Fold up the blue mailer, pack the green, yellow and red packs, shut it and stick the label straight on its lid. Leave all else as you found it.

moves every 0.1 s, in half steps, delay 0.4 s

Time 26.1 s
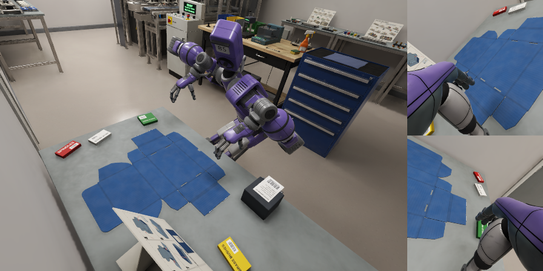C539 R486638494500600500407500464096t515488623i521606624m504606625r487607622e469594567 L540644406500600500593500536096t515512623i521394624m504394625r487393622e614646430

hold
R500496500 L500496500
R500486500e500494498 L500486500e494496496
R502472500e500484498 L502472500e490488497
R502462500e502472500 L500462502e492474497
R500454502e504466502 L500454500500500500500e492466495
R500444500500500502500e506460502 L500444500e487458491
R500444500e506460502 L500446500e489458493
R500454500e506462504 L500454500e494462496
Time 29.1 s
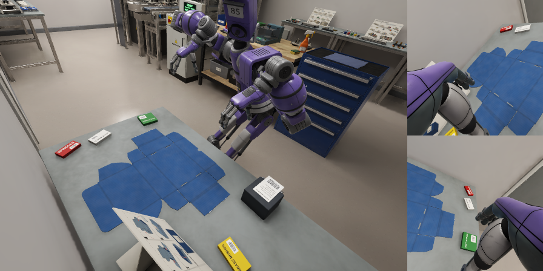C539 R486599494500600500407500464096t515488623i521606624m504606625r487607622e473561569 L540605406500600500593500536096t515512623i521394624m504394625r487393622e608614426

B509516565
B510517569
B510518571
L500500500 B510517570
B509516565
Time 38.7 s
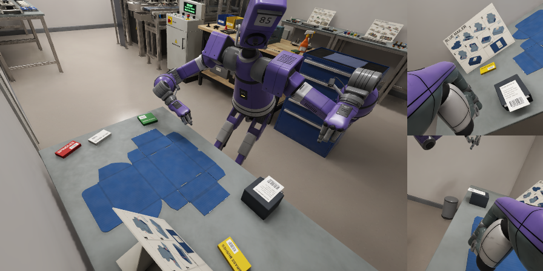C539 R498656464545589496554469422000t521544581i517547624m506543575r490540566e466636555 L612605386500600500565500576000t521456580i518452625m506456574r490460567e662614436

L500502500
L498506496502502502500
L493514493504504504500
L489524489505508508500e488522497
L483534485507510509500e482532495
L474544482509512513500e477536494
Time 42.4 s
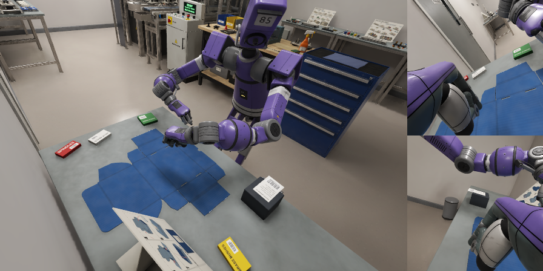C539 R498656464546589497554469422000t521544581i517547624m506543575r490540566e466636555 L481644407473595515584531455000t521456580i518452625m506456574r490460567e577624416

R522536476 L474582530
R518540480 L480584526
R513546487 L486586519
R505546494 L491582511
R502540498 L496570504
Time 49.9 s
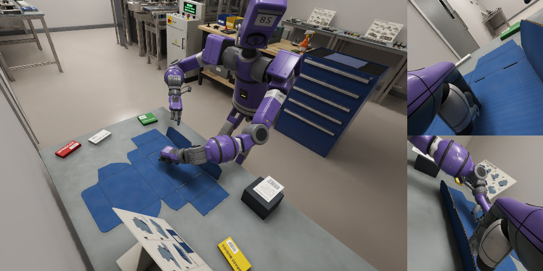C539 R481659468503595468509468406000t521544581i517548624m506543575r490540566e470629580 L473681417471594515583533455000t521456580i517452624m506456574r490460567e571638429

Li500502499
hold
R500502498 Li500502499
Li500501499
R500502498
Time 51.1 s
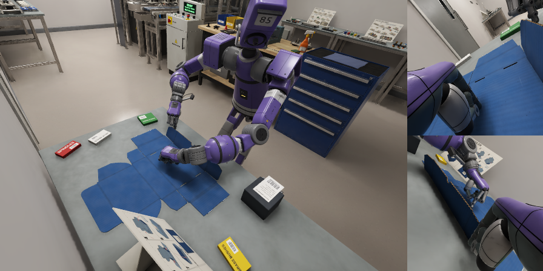C539 R476671473496595469488469406000t521544581i518546624m506543575r490540566e479635585 L474681417471594515583533455000t521456580i517451625m506456574r490460567e571638429

R454486476
R453482460 Li499498500
R459482445
R473484436 Li499497500
R488486431
R505492433
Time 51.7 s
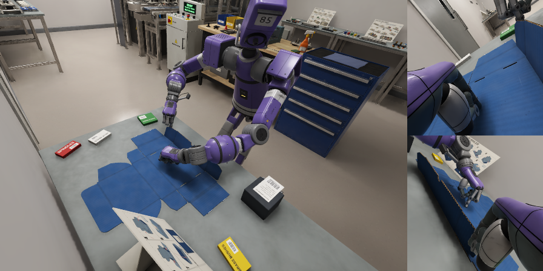C539 R470669469496595469489469406000t521544581i518545623m506543575r490540566e476634582 L474681417471595515583533455000t521456580i517451625m506456574r490460567e571638429

R523494438i500503501 Li499497501
R540494451
R553496464
R560502477i499504502 Li500499500
R561508491 Li500500499
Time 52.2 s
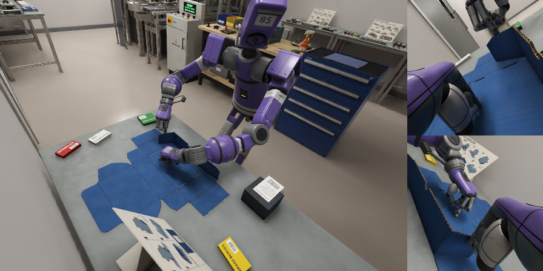C539 R466665452496595470489469406000t521544581i518544623m506543575r490540566e472641564 L474681417471595515583533455000t521456580i517450625m506456574r490460567e571638429

R560516501
R555520510i499502500 Li500499500
R547522514 Li500501499
R529498512500498498500i500501500 L508504501500496496500i500502500e513500491
R502450504500496500500 L512464495500490496500
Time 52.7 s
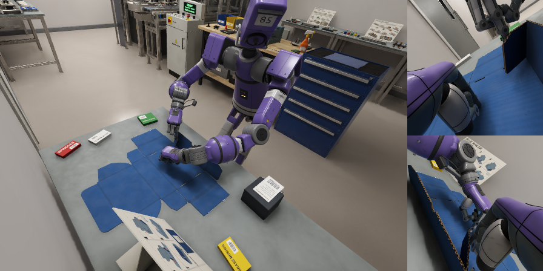C539 R482665446496595469489469406000t521544581i517549625m506543575r490540566e478649555 L474681417471594515583533455000t521456580i517448625m506456574r490460567e571638429

R482432481502494500500i500499500 L515422489500486498500i500504499
R470452448502492500500i500496499 L521400488500484498500
R464482425502492500500 L541418487500484498500i501504499
R461496413502492500500i500499500 L567440481500484500500
R463508413502492500500 L587462479502484500500
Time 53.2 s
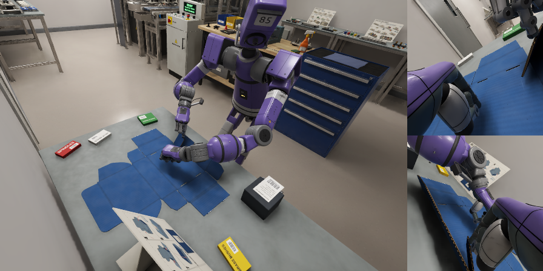C539 R489661448497595469490469406000t521544581i517550625m506543575r490540566e481651556 L475676416472595513586531459000t521456580i517450625m506456574r490460567e575638427

R467522418500494500500 L595476480502484500500i500499500
R474544432500494500500 L597484482502484500500
R484572451500494500500 L599486482502484500500i499499501
R494588472500492500500 L599486482500484500500i500502500
R497588486500494502500 L599486482500484500500e606474501
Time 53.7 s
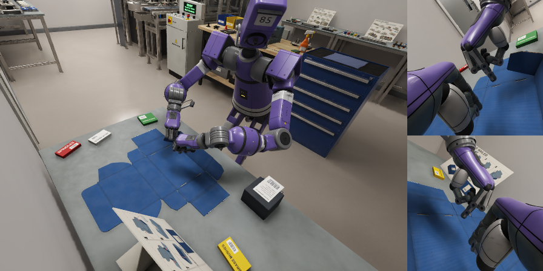C539 R480658427499596471497471404000t521544581i517548625m506543575r490540566e475646535 L492658412470595509591531473000t521456580i518454624m506456574r490460567e593636420

R500578494500496502500 L599494484502486500500i500499500e609466509
R500560500500496500500 L600506490502484500500i500498501
R500536500 L590528499500484500500
R500530504 L575556508500484498500i500501500
L545574506502486498500i500501500
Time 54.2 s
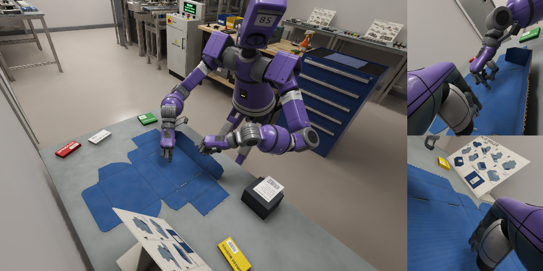C539 R477678417501596472503472404000t521544581i517548625m506543575r490540566e479648527 L519654407469595503594531488000t521456580i518454624m506456574r490460567e622634420

L512578501502486500500
L489556487500490500500
L477520468500496498500
L464496455i499496502
L448486452i499493503
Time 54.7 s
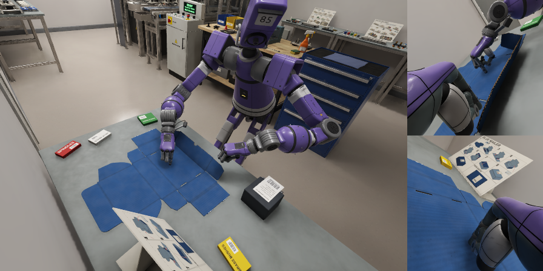C539 R477681416502595470505470405000t521544581i517547624m506543575r490540566e480648527 L538666408469595500595531502000t521456580i517453624m506456574r490460567e646626427

Ri501496499 L437486463
Ri501495498 L430492476i497486506
Ri501494498 L423502494i497484507
L425510514i496482507
Ri501492498 L434502529i498488504
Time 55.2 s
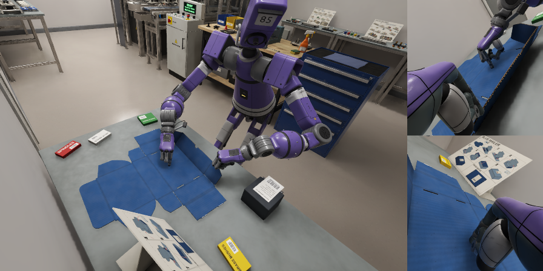C539 R476681416501595470504470405000t521544581i516552626m506543575r490540566e480648527 L530666400469595499595531505000t521457581i520467618m506456574r490460567e638632426

L450490548i497487504
L467492561i497487504
Ri501492497 L481498566i498491502
L495506563i498492501
L507514560i499494501
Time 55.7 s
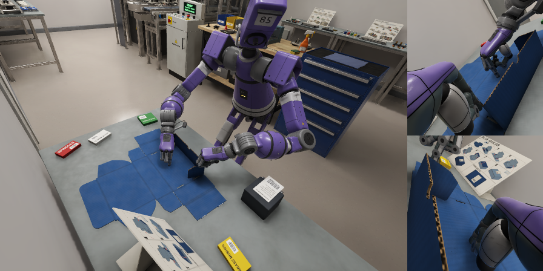C539 R476681416501595470504470405000t521544581i517551625m506543575r490540566e480649527 L513665402470595499595530505000t521457580i517453624m506456574r490460567e621638423

Ri501492497 L514518553i499497500
L520520547i499499500
L521494530i500501500
L517444513i500501500
L517438513i501507498
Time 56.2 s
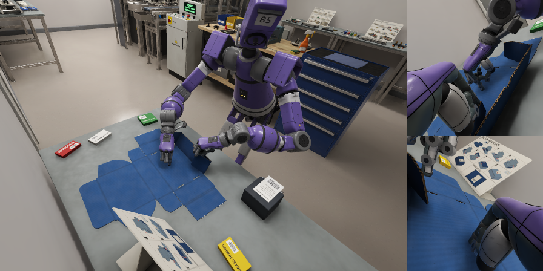C539 R476681416501595469504469405000t521544581i517549625m506543575r490540566e480648527 L511666419469595499595531505000t521456580i515441627m506456574r490460567e620643427

Ri501494498 L521484532i501508498
L524520548i501507498
L522532552
Ri501494498 L515544537
L501562512
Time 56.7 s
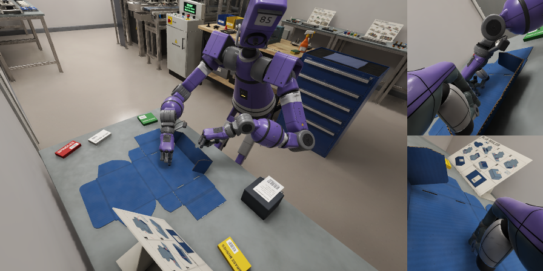C539 R476681416501595469504469405000t521544581i517548624m506543575r490540566e480648527 L516659426469595498595531505000t521456580i516447626m506456574r490460567e624642427

L479552486
L459514463
L448488452
Ri501493497 L448486450
L463468463i500501500
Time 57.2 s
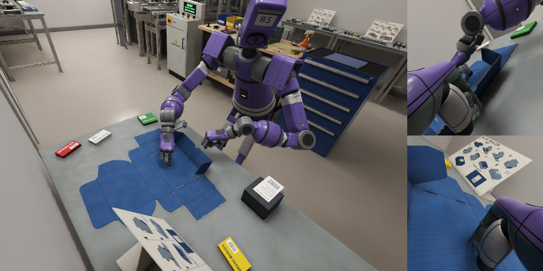C539 R476681416501595469504469405000t521544581i517549625m506543575r490540566e480648527 L519671435469595499595531505000t521456580i517452625m506456574r490460567e630647435

Ri502492497 L489432485
Ri502492496 L502422476500494502500i500499500
Ri502489495 L497450436500482502500
L490476404502476502500
Ri501491496 L489482395502474502500i500498501
